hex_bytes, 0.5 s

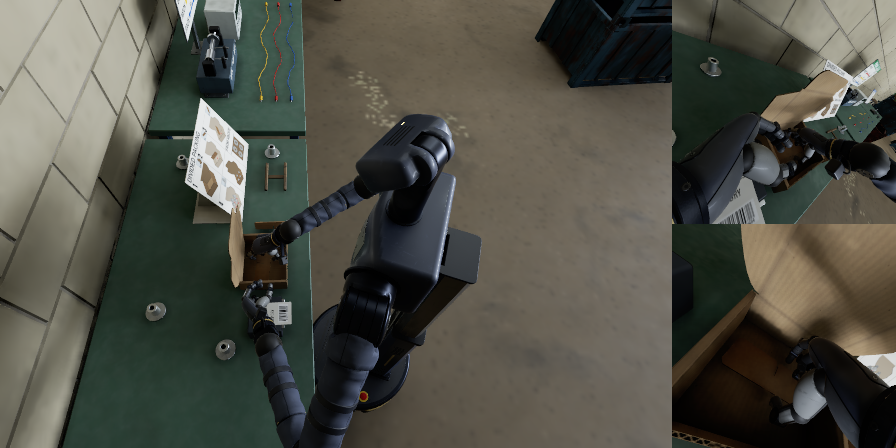R -186 1266 610, 0 100 0, -100 0 0, 37, tips 16 11 115, 15 83 116, 6 44 74, -10 40 66, -21 39 59. L -153 1115 443, 31 35 88, 95 -20 -25, 20, tips 15 -29 124, 24 -64 125, 7 -64 125, -10 -40 66, -21 -39 60. Base. Camera 1284, 6 85 52, 100 -7 0

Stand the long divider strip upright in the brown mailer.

7F28128A5800800816AE57F980B8018037EC7F38008007D98018027DC8038097E8800800800800800800CB7800800800800800800800800800800800800800800800800800800
